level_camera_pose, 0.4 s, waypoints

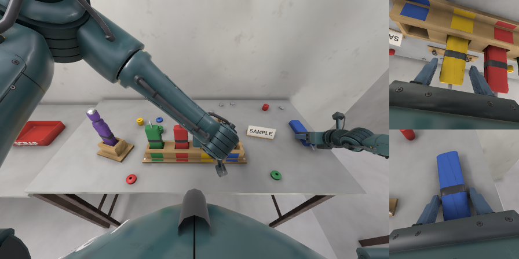R 513 484 438, 0 71 71, 100 0 0, 62. L 51 367 331, 0 72 70, -100 0 0, 66. Base. Head 0 45. Camera 502, 0 71 71, 100 0 0
R628621359500571571600500500062 L513592333500572570400500500066 B500500500 E500500

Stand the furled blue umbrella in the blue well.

R628621359500571571600500499040 L496588324501571570400501500056
